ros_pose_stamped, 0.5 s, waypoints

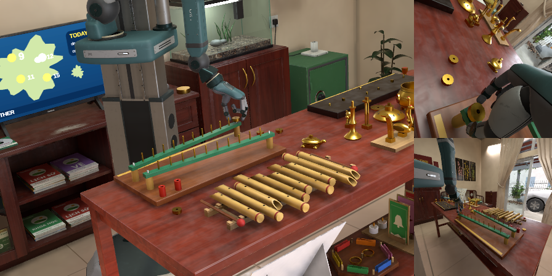R 40 452 873, 0 0 -100, -1 100 0, 20, tips 13 22 124, 19 69 126, 7 44 73. Base. Camera 1891 1068 1551, -87 -34 -36, -33 94 -10
pose: {position: {x: 0.0405, y: 0.4521, z: 0.8732}, orientation: {x: -0.005, y: 1.000, z: -0.001, w: 0.000}}
gripper: {position: 0.0196}
thumb: {thumb_x: 0.0125, thumb_y: 0.0221, thumb_z: 0.1243}
index: {index_x: 0.0186, index_y: 0.0695, index_z: 0.1256}
middle: {middle_x: 0.0068, middle_y: 0.0439, middle_z: 0.0734}
base: {forward: 0.0000, left: 0.0000, turn_left: 0.000}

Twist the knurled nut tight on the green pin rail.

pose: {position: {x: 0.0406, y: 0.4524, z: 0.8733}, orientation: {x: -0.005, y: 1.000, z: -0.001, w: 0.000}}
gripper: {position: 0.0004}
thumb: {thumb_x: 0.0059, thumb_y: 0.0404, thumb_z: 0.1235}
index: {index_x: 0.0265, index_y: 0.0511, index_z: 0.1231}
middle: {middle_x: 0.0068, middle_y: 0.0439, middle_z: 0.0730}
